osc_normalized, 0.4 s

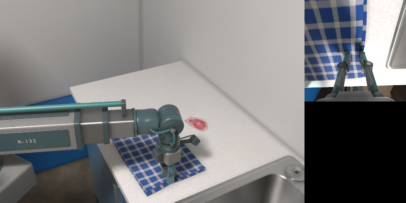R 385 -456 929, 0 -1 -100, -57 -82 1, 23. Base. Camera -268 -745 1726, 72 38 -58, 47 -88 1

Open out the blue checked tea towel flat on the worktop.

[0.021, 0.029, 0.002, 0.000, 0.000, 0.000, 0.72, 0.000, 0.000, 0.000]
